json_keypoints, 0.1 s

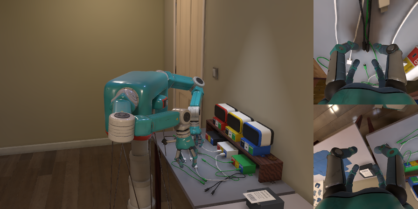R 348 -332 215, 16 2 -99, 62 78 12, 55, tips 0 -34 123, 34 0 123, 0 34 123, -34 0 123. L 286 228 55, 8 -10 -99, 13 99 -8, 48, tips 0 31 123, 31 0 123, 0 -31 123, -31 0 123. Base. Camera 570 -1514 816, -28 92 -27, 96 29 -1
{"right": {"points": [328.6, -334.7, 333.6, 324.6, -361.2, 210.7, 371.1, -302.8, 219.6], "thumb": [0.0, -34.1, 123.0], "index": [34.0, 0.0, 122.8], "middle": [0.0, 34.4, 123.5], "ring": [-34.1, 0.0, 122.7]}, "left": {"points": [277.0, 239.3, 174.3, 290.5, 261.8, 52.3, 281.8, 194.1, 58.1], "thumb": [0.0, 30.6, 123.4], "index": [30.9, 0.0, 122.9], "middle": [0.0, -31.3, 123.2], "ring": [-30.9, 0.0, 123.2]}, "base": [0.0, 0.0, 0.000]}

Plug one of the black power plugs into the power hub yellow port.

{"right": {"points": [329.0, -334.8, 333.5, 325.0, -361.3, 210.6, 371.4, -302.9, 219.5], "thumb": [0.0, -35.0, 122.9], "index": [33.7, 0.0, 122.7], "middle": [0.0, 34.7, 123.4], "ring": [-34.4, 0.0, 122.7]}, "left": {"points": [275.9, 240.1, 171.1, 289.7, 262.8, 49.2, 280.5, 195.3, 54.8], "index": [30.5, 0.0, 122.8], "middle": [0.0, -30.9, 123.1], "ring": [-31.1, 0.0, 123.3]}}
